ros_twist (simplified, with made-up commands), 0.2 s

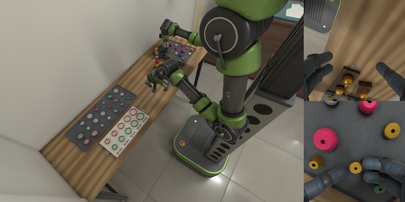R 609 -306 832, 0 1 -100, -66 75 0, 24, tips 0 -21 129, 12 20 131, -12 20 131. L 376 144 936, 10 -25 -96, 93 37 0, 71, tips 0 45 145, 12 -43 146, -12 -43 147. Base. Camera 29 603 1629, 38 -42 -82, -82 -57 -8

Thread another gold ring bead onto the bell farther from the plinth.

right_twist: {linear: {x: 0.002, y: 0.002, z: -0.016}, angular: {x: 0.00, y: 0.00, z: 0.00}}
right_gripper: {position: 0.023}
right_thumb: {thumb_x: 0.000, thumb_y: 0.000, thumb_z: 0.000}
right_index: {index_x: 0.000, index_y: 0.000, index_z: 0.000}
right_middle: {middle_x: 0.000, middle_y: 0.000, middle_z: 0.000}
left_twist: {linear: {x: 0.000, y: 0.000, z: 0.000}, angular: {x: 0.00, y: 0.00, z: 0.00}}
left_gripper: {position: 0.072}
left_thumb: {thumb_x: 0.000, thumb_y: 0.000, thumb_z: 0.000}
left_index: {index_x: 0.000, index_y: 0.000, index_z: 0.000}
left_middle: {middle_x: 0.000, middle_y: 0.000, middle_z: 0.000}
cmd_vel: {linear: {x: 0.000, y: 0.000}, angular: {z: 0.00}}
